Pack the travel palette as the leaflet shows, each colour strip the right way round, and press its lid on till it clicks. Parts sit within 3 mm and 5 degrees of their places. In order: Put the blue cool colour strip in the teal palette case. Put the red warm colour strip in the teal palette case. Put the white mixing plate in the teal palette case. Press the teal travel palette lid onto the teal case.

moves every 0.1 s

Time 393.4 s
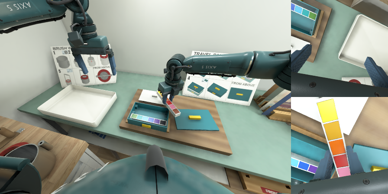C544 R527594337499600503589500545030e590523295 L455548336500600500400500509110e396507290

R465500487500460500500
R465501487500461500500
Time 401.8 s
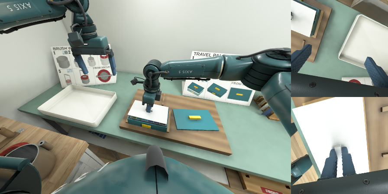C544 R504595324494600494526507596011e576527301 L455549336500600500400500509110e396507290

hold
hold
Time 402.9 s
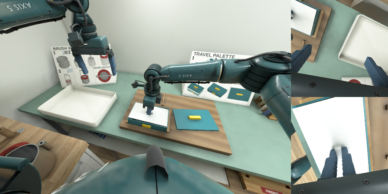C544 R504599324494600494526507596011e577529301 L455549336500600500400500509110e396507290

R500508500503500497500
R500507500503500497500
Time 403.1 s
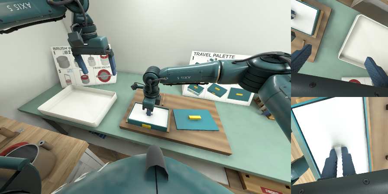C544 R504601324496600496526504596011e576529301 L455549336500600500400500509110e396507290

R499507500503500497500
R499505500502500498500
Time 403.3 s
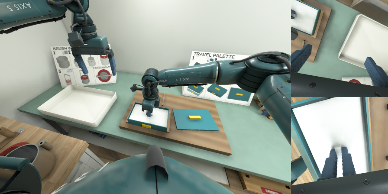C544 R504603324499600499526501597011e574529301 L455549336500600500400500509110e396507290

R499503500501500499500
R500501500
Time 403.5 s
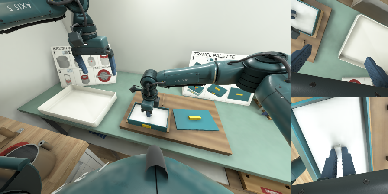C544 R504604324500600500526500597011e574529302 L455549336500600500400500509110e396507290

hold
hold
R500501500500500500510
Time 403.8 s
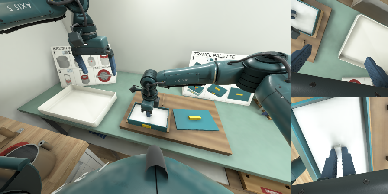C544 R504604324500600500526500597011e574529302 L455549336500600500400500509110e396507290

R500501500500500500509
hold
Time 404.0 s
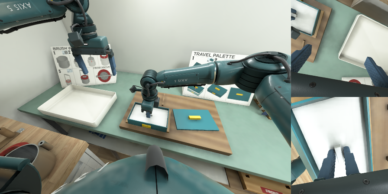C544 R504604324501600500526500597019e574529302 L455549336500600500400500509110e396507290

hold
R500496500
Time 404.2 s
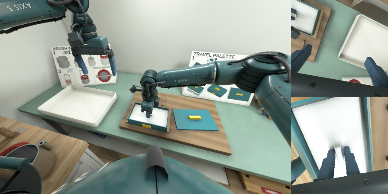C544 R504604324500600500526500597020e574529302 L455549336500600500400500509110e396507290

R500489500
R502482500
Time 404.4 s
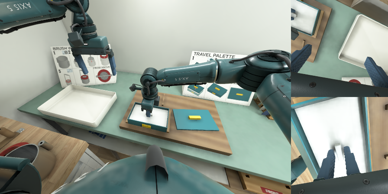C544 R504601324500600500526500597020e574528301 L455549336500600500400500509110e396507290

R505476499500499500500
R513478499500498500503
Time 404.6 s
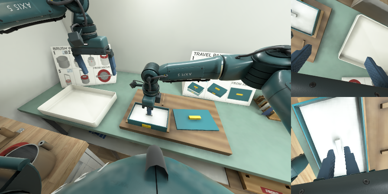C544 R506595323500600500525500597021e576526301 L455549336500600500400500509110e396507290

R527488499500497500500
R540496498500496500508
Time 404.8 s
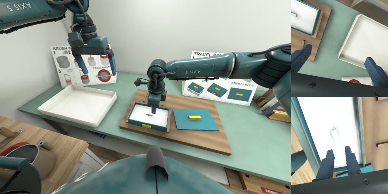C544 R513594323500600500523500597028e581524299 L455549336500600500400500509110e397507290

R550499498500495500500
R555500498500494500500
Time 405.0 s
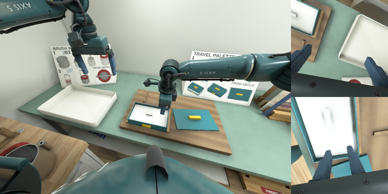C544 R524593323500600501519499598031e590524295 L455549336500600500400500509110e396507290

R556501497499494500500e545499474
R557501497499494499500
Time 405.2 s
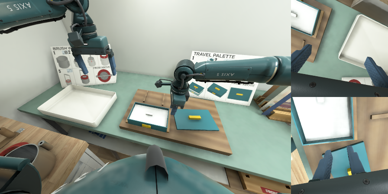C544 R536593322500600500514500599031e600524290 L455548336500600500400500509110e396507290

R556500497500494499500
R554500497500494500500
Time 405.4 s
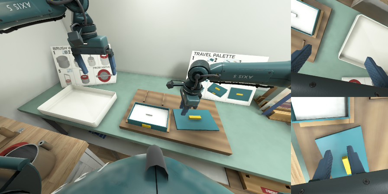C544 R548593321500600501510499600031e609524283 L455548336500600500400500509110e396507290

R550500498499495500500
R541501498499496499500
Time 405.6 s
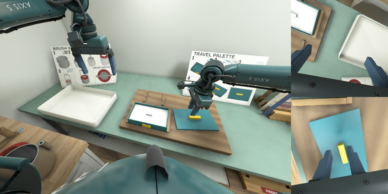C544 R558593321500600500506500600031e616526276 L455548336500600500400500509110e396507290

R527501499500497499500
R515500499
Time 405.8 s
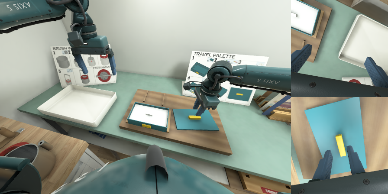C544 R563594321500600500504500600031e619527272 L455548336500600500400500509110e396507290

hold
hold
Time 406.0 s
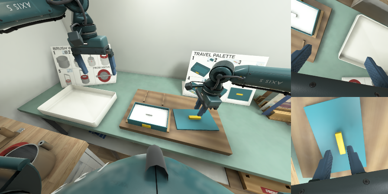C544 R564594321500600500504500600031e620527271 L455548336500600500400500509110e396507290

hold
R501505501
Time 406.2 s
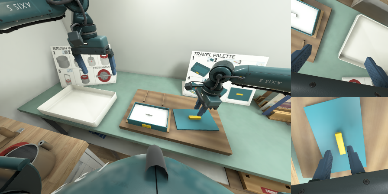C544 R564594321500600500504500600031e620527271 L455548336500600500400500509110e396507290

R502512501
R502520501e498503503
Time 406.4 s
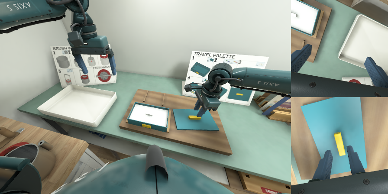C544 R564597321500600500504500600031e620528271 L455548336500600500400500509110e396507290

R501525501e498506504
R501524501
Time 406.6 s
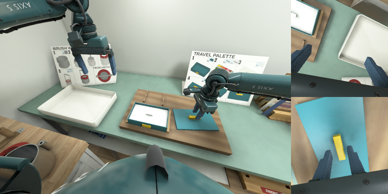C544 R565603321500600500504500600031e619529272 L455549336500600500400500509110e397507290

R500521500
R500515500
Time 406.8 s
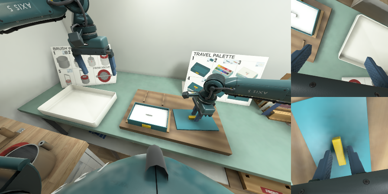C544 R565607321500600500504500600031e619531273 L455549336500600500400500509110e396507290

R500509500
hold
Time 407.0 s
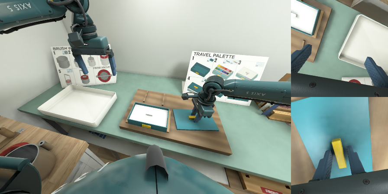C544 R565608321500600500504500600031e619532273 L455549336500600500400500509110e396507290

hold
R500500500499500500476
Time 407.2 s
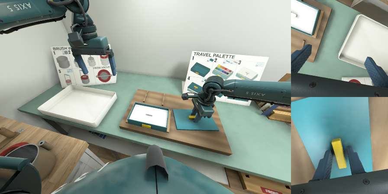C544 R565608321500600500504500600031e619532273 L455549336500600500400500509110e396507290

hold
R500500500500500500500
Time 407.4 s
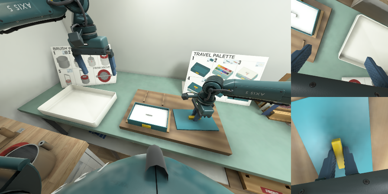C544 R565608321500600499504501600016e619532273 L455549336500600500400500509110e396507290

hold
hold
hold
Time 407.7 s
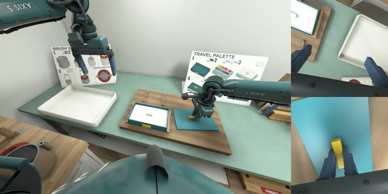C544 R565608321500600500504500600016e619532273 L455549336500600500400500509110e396507290

R500494500
R500486500
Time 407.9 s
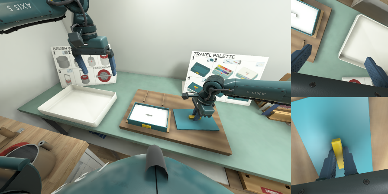C544 R565607321500600500504500600016e619532273 L455549336500600500400500509110e396507290

R500474500
R498467500
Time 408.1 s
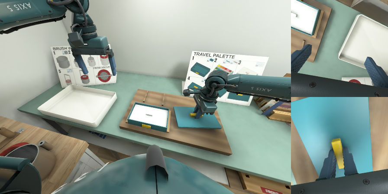C544 R565601321500600500504500600016e619530272 L455549336500600500400500509110e396507290

R491470501500501500500
R482480501500502500500
